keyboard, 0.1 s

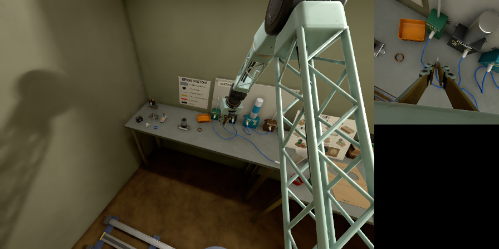R 281 730 789, -2 96 28, 100 1 5, 13. Base. Camera 1588, 0 69 72, 100 0 0

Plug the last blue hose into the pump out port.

> d7 f4 w10 e4 x13
